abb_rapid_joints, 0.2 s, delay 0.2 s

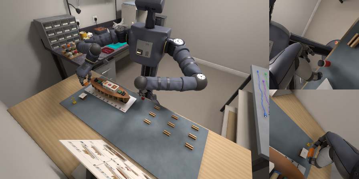R joints 69 46 -61 117 -137 99 -124, 545 -211 146, 2 -17 -98, 100 -4 3, 17, tips 15 24 125, 15 67 125, 6 44 65, -9 41 58, -21 40 52. L joints 79 39 -86 103 123 -104 -135, 363 134 78, -16 -30 -94, 95 -30 -6, 41, tips 15 -8 124, 15 -85 126, 6 -44 74, -10 -40 66, -21 -39 60. Torso joints 619. Base. Camera 963 327 671, -67 -30 -67, -45 89 6
T_ROB_R: MoveAbsJ [68.9,45.7,-60.8,117.1,-136.9,99.1,-124.2], vmax, fine, tool0;
T_ROB_R: g_MoveTo 16.9;
T_ROB_R: Set_thumb [14.8,23.5,124.5];
T_ROB_R: Set_index [14.9,67.1,125.3];
T_ROB_R: Set_middle [6.4,43.7,64.5];
T_ROB_R: Set_ring [-9.4,40.8,57.7];
T_ROB_R: Set_little [-21.1,39.9,52.0];
T_ROB_L: MoveAbsJ [79.1,39.0,-86.3,102.9,123.5,-103.7,-134.9], vmax, fine, tool0;
T_ROB_L: g_MoveTo 40.7;
T_ROB_L: Set_thumb [14.6,-8.5,124.2];
T_ROB_L: Set_index [15.1,-84.8,125.5];
T_ROB_L: Set_middle [6.0,-43.7,73.8];
T_ROB_L: Set_ring [-10.2,-40.3,65.7];
T_ROB_L: Set_little [-21.5,-38.9,59.8];
Set_torso [619.1];
Set_base [0.0,0.0,0.0];

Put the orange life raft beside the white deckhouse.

T_ROB_R: MoveAbsJ [83.1,37.0,-78.0,128.0,-128.5,109.2,-97.2], vmax, fine, tool0;
T_ROB_R: g_MoveTo 2.4;
T_ROB_R: Set_thumb [15.9,38.9,121.3];
T_ROB_R: Set_index [17.1,52.3,121.3];
T_ROB_R: Set_middle [6.4,44.2,63.7];
T_ROB_R: Set_ring [-10.4,41.6,56.8];
T_ROB_R: Set_little [-21.1,40.9,51.2];
T_ROB_L: MoveAbsJ [78.9,38.9,-86.5,102.7,123.2,-103.5,-135.1], vmax, fine, tool0;
T_ROB_L: g_MoveTo 41.0;
T_ROB_L: Set_thumb [14.6,-8.6,124.2];
T_ROB_L: Set_index [15.2,-84.6,125.6];
T_ROB_L: Set_middle [6.0,-43.7,73.4];
T_ROB_L: Set_ring [-10.3,-40.6,65.3];
T_ROB_L: Set_little [-20.6,-38.8,59.0];
Set_torso [621.3];
